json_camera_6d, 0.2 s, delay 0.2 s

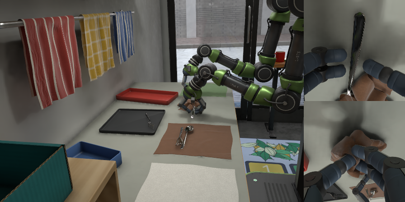R 214 -58 1477, -4 100 -9, 94 1 -34, 0, tips 0 -6 145, 12 5 148, -12 7 147. L 206 61 1327, 9 88 47, -98 -1 22, 19, tips 0 19 129, 12 -17 131, -12 -17 131. Base. Camera 515, -6 -94 -33
{"right": {"position": [0.214, -0.058, 1.477], "rotation": [0.340, 0.098, 0.935, 0.940, 0.012, -0.342], "gripper": 0.000, "thumb": [0.000, -0.006, 0.145], "index": [0.012, 0.005, 0.148], "middle": [-0.012, 0.007, 0.147]}, "left": {"position": [0.206, 0.061, 1.327], "rotation": [-0.199, 0.481, -0.854, -0.975, -0.013, 0.220], "gripper": 0.019, "thumb": [0.000, 0.019, 0.129], "index": [0.012, -0.017, 0.131], "middle": [-0.012, -0.017, 0.131]}, "base": [0.000, 0.000, 0.000]}

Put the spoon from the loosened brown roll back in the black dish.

{"right": {"position": [0.214, -0.058, 1.477], "rotation": [0.340, 0.098, 0.935, 0.939, 0.012, -0.342], "gripper": 0.000, "thumb": [0.000, 0.015, 0.134], "index": [0.012, -0.014, 0.138], "middle": [-0.012, -0.011, 0.138]}, "left": {"position": [0.206, 0.060, 1.327], "rotation": [-0.199, 0.481, -0.854, -0.975, -0.013, 0.220], "gripper": 0.005, "thumb": [0.000, 0.011, 0.129], "index": [0.012, -0.009, 0.131], "middle": [-0.012, -0.009, 0.131]}, "base": [0.000, 0.000, 0.000]}
